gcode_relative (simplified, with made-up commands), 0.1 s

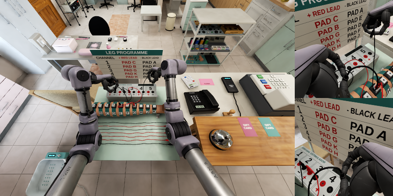R 668 -17 1053, -23 48 -85, 95 31 -8, 0, tips 14 36 108, 22 56 110, 5 45 63, -12 43 56, -28 40 51. L 573 197 1082, -29 -42 -86, -93 32 15, 0, tips 15 -35 108, 22 -56 110, 5 -45 63, -12 -43 56, -28 -40 51. Base. Head 0 60. Camera 227 0 1579, 50 0 -87, 0 -100 0

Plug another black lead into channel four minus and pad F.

T1 G91 G1 X-1.5 Y12.3 Z-15.7 A2.1 B0.5 C2.0 S0.0
T1 M100 (thumb) 0.5 1.0 -0.5
T1 M100 (index) 0.0 -0.5 -1.0
T2 G91 G1 X-3.5 Y-9.9 Z-3.0 A-1.4 B0.5 C-1.3 S0.2
T2 M100 (thumb) 0.5 -1.0 -1.0
T2 M100 (index) 0.0 1.0 -1.0
